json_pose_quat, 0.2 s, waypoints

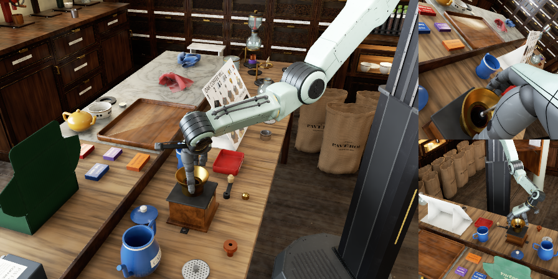R 679 57 165, 0 0 -100, -19 -98 0, 106, tips 19 -10 148, 31 116 150, 8 113 150, -13 48 80. Base. Camera 821 919 817, -19 -83 -52, -97 22 0
{"arm": {"position": [0.679, 0.057, 0.165], "rotation": [0.000, -0.995, 0.096, 0.001], "gripper": 0.106, "thumb": [0.019, -0.010, 0.148], "index": [0.031, 0.116, 0.150], "middle": [0.008, 0.113, 0.150], "ring": [-0.013, 0.048, 0.080]}, "base": [0.000, 0.000, 0.000]}

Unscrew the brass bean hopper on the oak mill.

{"arm": {"rotation": [0.000, -0.996, 0.092, 0.001], "gripper": 0.096, "thumb": [0.019, 0.000, 0.151], "index": [0.031, 0.111, 0.151], "middle": [0.008, 0.110, 0.150], "ring": [-0.013, 0.049, 0.078]}}
